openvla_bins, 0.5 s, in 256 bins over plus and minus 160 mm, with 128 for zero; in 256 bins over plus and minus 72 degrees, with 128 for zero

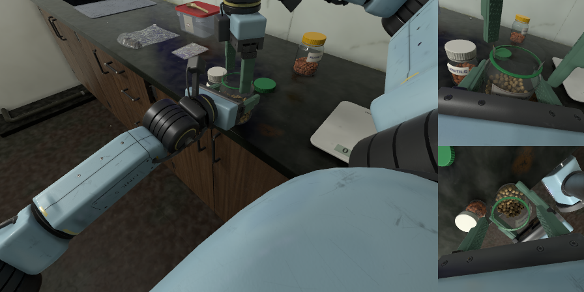R 39 -151 444, 1 67 74, 26 71 -65, 88. L 46 -123 487, 60 -44 67, 79 45 -42, 78. Camera 363, 0 -68 -74

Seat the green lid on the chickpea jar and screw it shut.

134 107 121 128 124 124 203 128 128 128 128 128 128 158
